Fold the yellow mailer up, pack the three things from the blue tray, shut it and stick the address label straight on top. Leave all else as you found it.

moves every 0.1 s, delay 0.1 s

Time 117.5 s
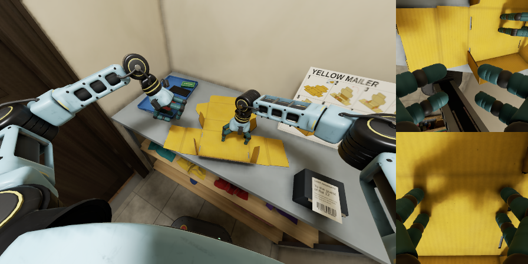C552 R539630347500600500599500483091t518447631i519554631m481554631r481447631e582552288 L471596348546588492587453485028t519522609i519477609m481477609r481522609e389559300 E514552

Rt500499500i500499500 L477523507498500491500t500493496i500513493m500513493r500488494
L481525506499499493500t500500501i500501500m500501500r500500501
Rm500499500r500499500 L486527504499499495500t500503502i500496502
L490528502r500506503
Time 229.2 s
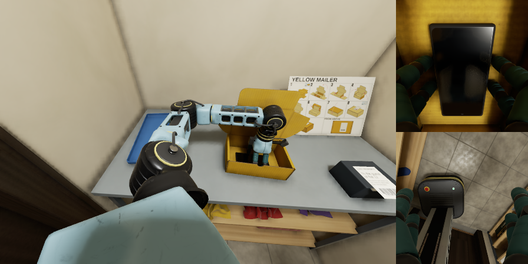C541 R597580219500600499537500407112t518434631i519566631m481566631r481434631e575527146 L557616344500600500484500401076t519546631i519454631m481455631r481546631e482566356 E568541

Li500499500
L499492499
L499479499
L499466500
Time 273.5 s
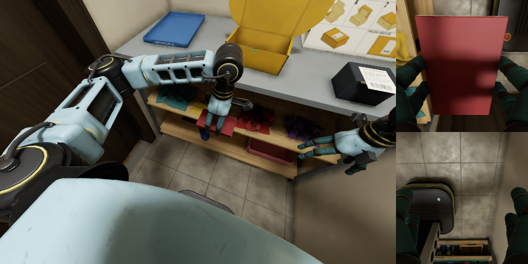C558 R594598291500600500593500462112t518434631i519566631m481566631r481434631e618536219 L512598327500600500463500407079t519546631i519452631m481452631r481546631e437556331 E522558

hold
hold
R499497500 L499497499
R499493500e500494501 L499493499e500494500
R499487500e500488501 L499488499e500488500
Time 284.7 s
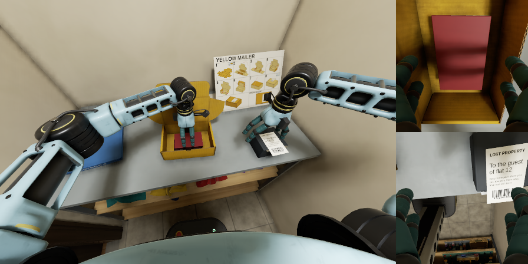C552 R557599329500600500600500510112t518434631i519566631m481566631r481434631e612537276 L483616344500600500510500400103t519559631i519440631m481440631r481560631e421562299 E494552

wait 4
L499500498
L498500498
hold
hold
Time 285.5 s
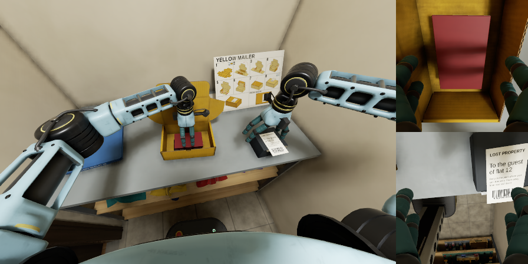C552 R557599329500600500600500510112t518434631i519566631m481566631r481434631e612537276 L483616344500600500510500400103t519559631i519440631m481440631r481560631e420562299 E494552

hold
hold
R496499503495506505500t500512500i500488500m500488500r500512500 L493488488t500488500i500512500m500512500r500488500
R493498508490512510500 L485476478500498500500i500513500
R491498512486517514500t500511500i500489500m500489500r500510500 L472466470499489498500t500488500i500512500m500512500r500488500
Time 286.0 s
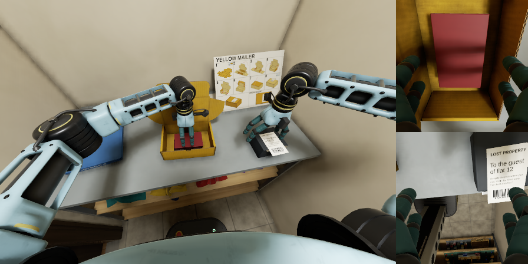C552 R557599330498600497600502507103t518441632i519560632m481560632r481440632e612537277 L482615343500600500510500400091t519552631i519445631m481445631r481555631e420562299 E494552

R489498514485519516500t500511499i500490499m500490499r500510499 L461464467497478496500t500488500i500512500m500512500r500488500
R489499514485520516500t500511500i500489500m500489500r500510500 L455470472495465494500t500488500i500512500m500512500r500488500
R489498514485520516500t500511500i500489500m500489500r500510500 L453479479493457493500t500488500i500512500m500512500r500488500
R490498514484521516500t500512500i500488500m500488500r500511500 L454487486492452493500t500488500i500512500m500512500r500488500
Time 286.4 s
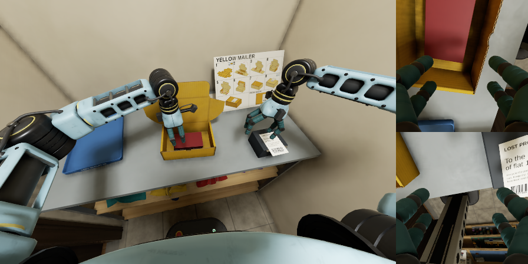C552 R554599334480597484597518486076t518455631i519547631m481547631r481452631e610537281 L471605334505600499532497405061t519537631i519460631m481460631r481540631e406560295 E494552

R490499514484521517500t500512500i500489500m500489500r500511500 L455491489492450492500t500488500i500512500m500512500r500488500
R490499514484521517500t500512500i500489500m500489500r500511500 L455493491492449492500t500489500i500512500m500512500r500488500
R490499514485520517500t500512500i500488500m500488500r500511500 L456494491492448492500t500495500i500510500m500511500r500489500
R490499513485520517500t500511500i500488500m500488500r500512500 L457495492491449491500t500497500i500505500m500505500r500494500
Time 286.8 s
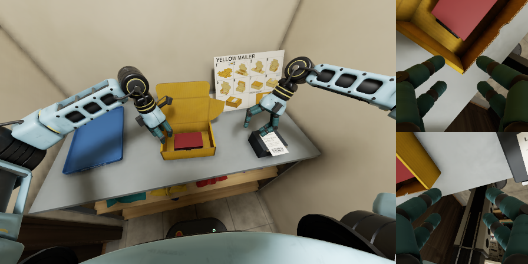C552 R550598338458587474587530461048t518470631i519534631m481534631r481465632e608538284 L458602331515599496575486435033t519523631i519474631m481473631r481527631e393560286 E494552

R490500513484520517500t500505500i500488500m500489500r500512500 L458494494489450490500t500497499i500503499m500503499r500497499
R490500513484521516500t500503500i500494500m500494500r500506500 L462495497486452488500t500491498i500511497m500511497r500489497
R490500513484521516500i500498499m500498499r500503499 L466495501482454486500t500497499i500505499m500505499r500495499
R490500513484521516500t500505499i500495498m500494498r500506498 L471496505479456483500t500502501i500499501m500499501r500501501
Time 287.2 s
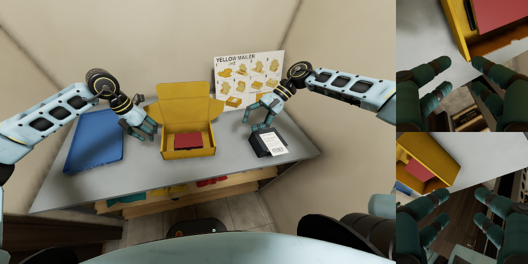C552 R547598343438573471570535438029t518478631i519523631m481523631r481476632e607542287 L446600330528596496595471484019t519517630i519482630m481482630r481518630e382561276 E494552

R490500513484520517500t500501500i500498500m500498500r500503500e496511506 L474497508476459480500
R490500513484520517500e497511504 L478498510475461477500i500497501
R490500513484520517500e498511502 L480498512474463475500
R490500512484521517500 L483498513473464473500
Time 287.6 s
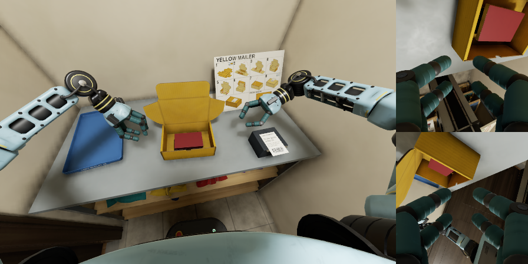C552 R543598347419554476546532417025t518479631i519521631m481521631r481479631e606546289 L438599333554583490579453540025t519521631i519479631m481479631r481521631e378563268 E494552

R490500512484521517500 L485498514473465472500
R490499512484521517500 L487499514473467471500
R490499512484521517500 L488500515473467471500
R490500512484521516500 L488500515473468470500
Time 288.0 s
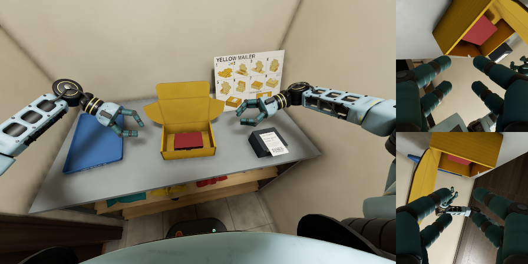C552 R540597351408537486524525406026t518479631i519521631m481521631r481479631e606549289 L435598337577563492548451573025t519521631i519479631m481479631r481521631e377566266 E494552

R490501513484521516500 L489500515472468469500
R488501516484520517500 L489500516472468469500
R488501520485519516500 L490500517473468469500
R488503524488515513500 L490501522473468470500
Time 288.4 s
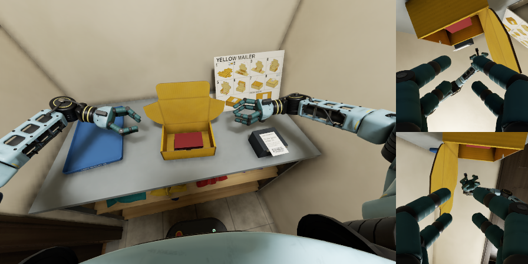C552 R536597356402519502500510400026t518479631i519521631m481521631r481479631e607553287 L432598342593535507505469595025t519521631i519479631m481479631r481521631e377570262 E494552

R489504528492511509500 L492503528475470471500
R490505528 L494505536481478479500
R492504526 L498507540489487487500
R494503519 L500505532495494494500
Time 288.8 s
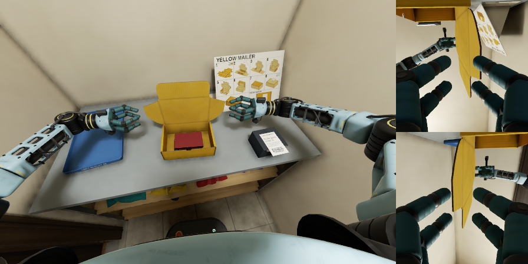C552 R533598365401510512488500401026t518479631i519521631m481521631r481479631e604557291 L430598352595513529471497596025t519521631i519479631m481479631r481521631e377575260 E494552

hold
L502500507
hold
hold
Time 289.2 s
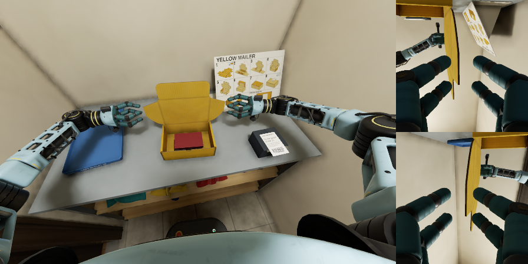C552 R532599369401510512488500401026t518479631i519521631m481521631r481479631e600559294 L430599358594510531468500595025t519521631i519479631m481479631r481521631e381578265 E494552

hold
hold
hold
L501499499
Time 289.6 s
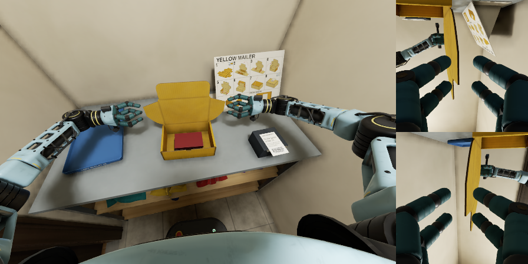C552 R532599369401510512487500401026t518479631i519521631m481521631r481479631e600559294 L430599359594511532468500595025t519521631i519479631m481479631r481521631e382578266 E494552

R501500498
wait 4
R489499498t500505500i500495500m500494500r500506500e496497504 L511500500t500495500i500505500m500505500r500494500
R478499497 L522500501500499500500
R472499497t500505500i500494500m500494500r500506500 L528500501t500495500i500505500m500506500r500494500
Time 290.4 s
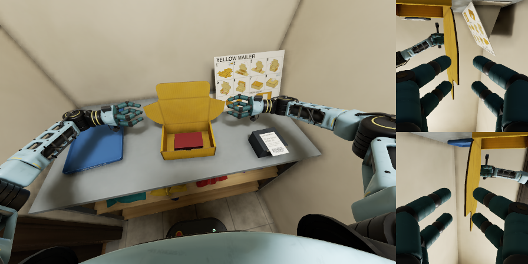C552 R532599369401510513487500401024t518480631i519520631m481520631r481480631e600559295 L430599359594511532468500595023t519520631i519480631m481480631r481520631e382578266 E494552

R474499497t500505500i500494500m500494500r500506500 L526499501t500495500i500505500m500506500r500494500
R482499497t500505500i500495500m500494500r500506500 L518499500t500495500i500505500m500505500r500494500
R490499497t500505500i500494500m500494500r500506500 L511499500t500495500i500505500m500506500r500494500
Rt500505500i500494500m500494500r500506500 L505499499t500495500i500505500m500506500r500494500
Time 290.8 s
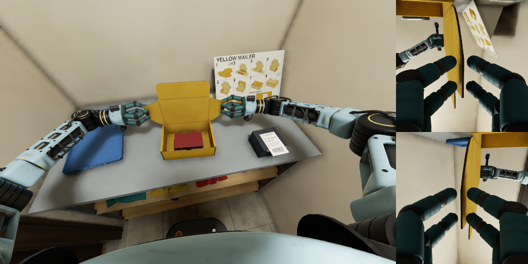C552 R524599368401510512488500401010t518487631i519513631m481512631r481488632e598558296 L438599359594511532467500595010t519513631i519486631m481487631r481512631e382579266 E494552

R498500497500501500500t500505500i500494500m500494500r500506500 L502499498500499500500t500495500i500505500m500506500r500494500
R499500494500504500500t500506500i500494500m500499500 L502499494500496500500t500494500i500505500m500506500r500495500
R498500490500507500500t500505498i500493497m500491496r500509496 L503499490500493500500t500500499i500505500m500500499r500499500
R497499484500511500500t500510494i500485491m500483491r500517490 L506499485500489500500t500494497i500508496m500509495r500490495
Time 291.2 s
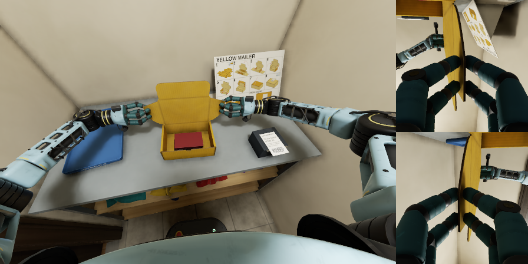C552 R523599368401510514486500401000t518492632i519508632m481508632r481492632e599558295 L439599359594511533466500594000t519508632i519491631m481491632r481508632e382579265 E494552

R495499480500515500500t500514491i500478486m500477486r500523486 L509499482500485500500t500489494i500515492m500518491r500482490
R493499477500518500500i500480488m500478487r500522487 L512499480501482500500t500484492i500520488m500523488r500476486
R490498476500520500500i500481489m500479488 L515499478501480500500
R486498475500521500500i500482490 L519499478500479500500
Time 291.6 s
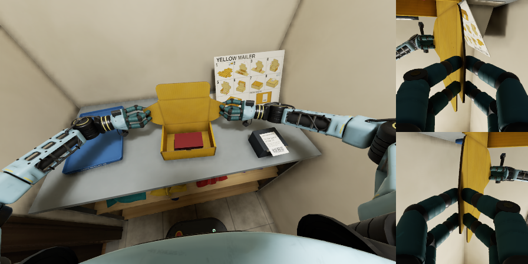C552 R522599363405510530470500405000t518492630i519506630m481506630r481493631e608558285 L441599355587511549451500587000t519507631i519494630m481493631r481506631e376577253 E494552

R482498476500522500500t500513494 L523499479500479499500
R480498478500522500500 L525499482500479499500
R479499481500521499500i500479488e506531476 L525499485500479500500
R480500484500518499500e501536479 L522500489500481500500t500489494i500522487m500523487r500478487
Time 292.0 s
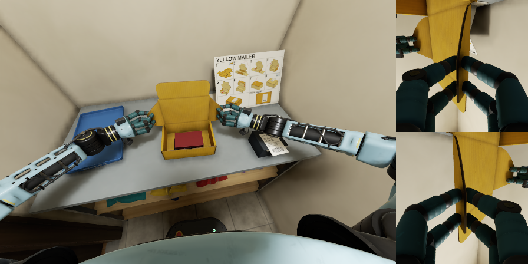C552 R517599357415509552448500415000t519494629i519508631m481507631r481494631e612564277 L447599350573510567432500574000t519504629i519491631m481492631r481506631e374578244 E494552

R482500485500514499500e497534484 L520500492500484501500
R483500487500511500500t500510495m500477487r500521488e495525492 L517500494500487501500
R487501491499508499500e495515498 L513499496500491501500t500491496i500524487m500523487
Re496507502 L509499497
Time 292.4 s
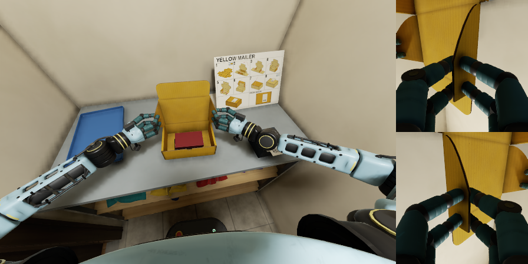C552 R513599354424509564435500424000t519495629i519509632m481508631r481494630e612571273 L452599348561510578421500561000t519504629i519490632m481492632r481506630e375582242 E494552

hold
Rt500508496i500476486r500521489
hold
Li500525485r500478488
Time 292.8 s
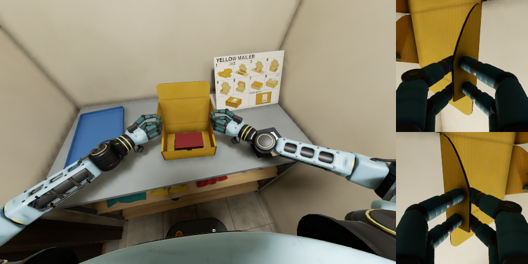C552 R512599353428510569431499428000t519495629i519509632m481507631r481493630e612573273 L453600348556511582418500557000t519504629i519490632m481492632r481507630e376584241 E494552

Rt500509496i500473484m500476485r500522489 Li500528483m500525485r500477488
Rt500516491i500464473m500466475r500532480 Lt499483491i500537473m500534475r500468479
Rt500518490i500462470m500464472r500534477e499496506 Lt499481489i500539469m500537471r500465475
Rt500516492i500466476m500468477r500530481 Lt500484491i500535475m500532477r500469480
R499499499501495499500t500507497i500484492m500485492r500513494e500495504 L500499499500505500500t500493497i500516492m500515493r500486494
